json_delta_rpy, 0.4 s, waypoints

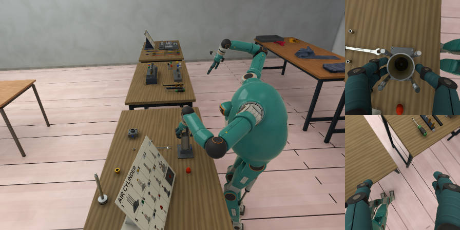R 330 -422 344, 41 -8 -91, -18 -98 1, 126, tips 0 -75 146, 12 74 147, -12 74 147. L 372 225 134, 16 -36 -92, -93 -36 -1, 56, tips 0 36 145, 12 -38 147, -12 -37 147. Base. Camera 69 1298 940, 29 -81 -51, -95 -32 -3

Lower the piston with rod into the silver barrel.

{"right": {"position": {"x": 0.1, "y": 0.0, "z": -0.5}, "rotation": {"roll": 0.0, "pitch": 0.1, "yaw": 0.0}, "thumb": {"thumb_x": 0.0, "thumb_y": 0.1, "thumb_z": 0.0}, "index": {"index_x": 0.0, "index_y": -0.1, "index_z": 0.1}, "middle": {"middle_x": 0.0, "middle_y": -0.1, "middle_z": 0.1}}, "left": {"position": {"x": 10.0, "y": 0.2, "z": 101.0}, "rotation": {"roll": 2.2, "pitch": 0.7, "yaw": 2.5}, "grip": 0.57, "thumb": {"thumb_x": 0.0, "thumb_y": 8.9, "thumb_z": 0.0}, "index": {"index_x": 0.0, "index_y": -6.4, "index_z": 0.1}, "middle": {"middle_x": 0.0, "middle_y": -7.4, "middle_z": 0.1}}, "base": {"forward": 0.0, "left": 0.1, "turn_left": 0.0}}
